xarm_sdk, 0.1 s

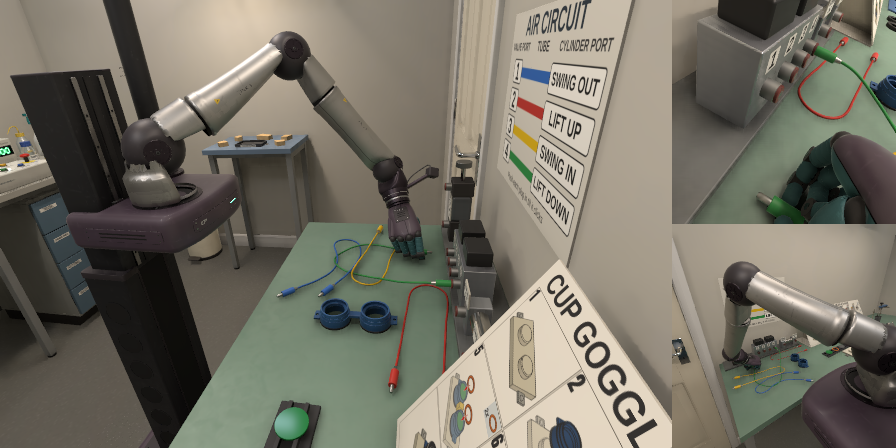R 592 169 -6, 31 3 -95, 12 -99 0, 1, tips 18 35 104, 19 57 106, 6 44 72, -10 40 63, -21 39 57. Base. Camera 585 -603 454, -23 87 -43, 97 22 -7
arm.set_servo_cartesian([592.0, 168.5, -6.2, 179.9, -18.0, 6.9])
arm.set_gripper_position(8)
arm.move_thumb(18.0, 34.5, 103.9)
arm.move_index(18.7, 57.0, 105.6)
arm.move_middle(6.5, 43.8, 71.6)
arm.move_ring(-9.8, 40.2, 63.5)
arm.move_little(-21.1, 39.0, 57.2)
base.move(0.0, 0.0, 0.0)

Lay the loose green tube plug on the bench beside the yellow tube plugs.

arm.set_servo_cartesian([585.5, 173.2, 10.7, 179.9, -17.7, 11.5])
arm.set_gripper_position(0)
arm.move_thumb(19.5, 47.4, 99.0)
arm.move_index(20.7, 44.2, 99.7)
arm.move_middle(6.5, 43.8, 68.6)
arm.move_ring(-9.8, 40.2, 60.6)
arm.move_little(-20.4, 39.5, 55.6)
